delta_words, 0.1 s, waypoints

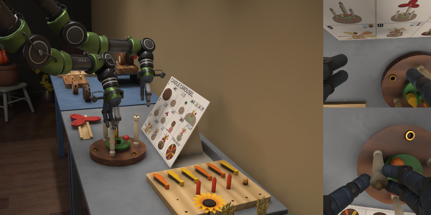R -173 521 1328, 0 100 0, -55 0 83, 14, tips 0 -16 144, 12 15 145, -12 16 146. L -51 498 1582, 0 100 -3, 20 -3 -98, 75, tips 0 47 145, 12 -46 147, -12 -45 147. Base. Camera 685, 1 32 95, 100 -3 0

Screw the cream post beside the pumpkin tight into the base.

R right 0 ccw 8 open 5t500497500i500502500m500502500 L up 1 near 1 open 1t500501500i500500500m500501500 B500500500
